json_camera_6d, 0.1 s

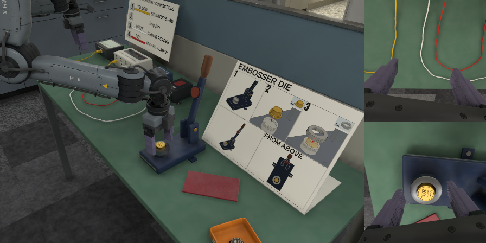R -70 69 941, 0 83 56, 58 -46 67, 76. L -453 -345 1327, 10 84 54, 54 42 -74, 94. Base. Camera 655, 0 -83 -56
{"right": {"position": [-0.070, 0.069, 0.941], "rotation": [-0.814, -0.330, 0.478, 0.581, -0.456, 0.674], "gripper": 0.076}, "left": {"position": [-0.453, -0.345, 1.327], "rotation": [0.839, -0.360, 0.407, 0.535, 0.416, -0.735], "gripper": 0.094}, "base": [0.000, 0.000, 0.000]}

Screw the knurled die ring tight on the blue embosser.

{"right": {"position": [-0.072, 0.044, 0.922], "rotation": [-0.834, -0.302, 0.462, 0.552, -0.476, 0.685], "gripper": 0.076}, "left": {"position": [-0.452, -0.345, 1.327], "rotation": [0.839, -0.360, 0.407, 0.535, 0.416, -0.735], "gripper": 0.094}, "base": [0.000, 0.000, 0.000]}
